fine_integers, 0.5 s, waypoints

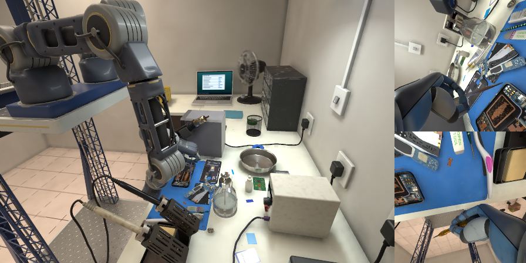R 521 -169 60, -61 72 -35, -11 -51 -85, 0, tips 20 37 102, 21 48 106, 5 40 103, -9 32 50. L 646 -43 78, 8 35 -93, -99 -7 -11, 0, tips 14 -31 90, 16 -42 91, 6 -38 52, -8 -36 47. Camera 813 -630 516, -21 87 -45, 98 20 -6
52126,-16949,6027,-19821,-2799,7405,0,1951,3655,10207,2118,4834,10580,457,4000,10278,-853,3205,4960,64606,-4312,7807,-20763,18957,2504,0,1419,-3127,8976,1649,-4210,9144,584,-3779,5249,-848,-3617,4670

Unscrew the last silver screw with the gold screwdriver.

52038,-16969,5938,-19921,-2800,7405,0,1399,4397,9884,1856,3893,10232,468,3867,10172,-854,3197,4958,64689,-4272,7872,-20763,18961,2504,0,1553,-3781,8635,1786,-3525,8701,582,-3781,5328,-847,-3623,4752
